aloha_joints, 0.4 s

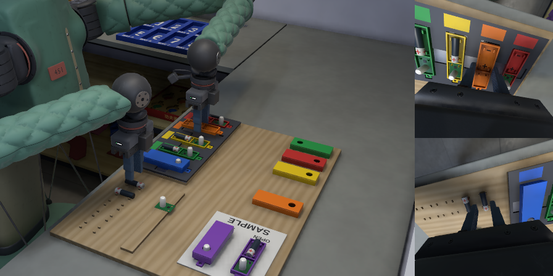R joints 99 73 -91 134 -83 94 -112, 541 -334 876, -1 0 -100, 12 99 0, 28. L joints 103 28 -96 118 99 -84 82, 608 -39 870, 0 0 -100, 12 99 0, 35. Torso joints 470. Camera 1012 -1268 1579, -26 82 -50, 95 32 4
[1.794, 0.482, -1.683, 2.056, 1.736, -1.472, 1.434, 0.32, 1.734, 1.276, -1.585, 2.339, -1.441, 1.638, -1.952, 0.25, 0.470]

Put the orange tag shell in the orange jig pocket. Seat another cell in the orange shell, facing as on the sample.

[1.794, 0.486, -1.683, 2.057, 1.735, -1.472, 1.431, 0.27, 1.734, 1.272, -1.584, 2.339, -1.440, 1.638, -1.948, 0.25, 0.470]
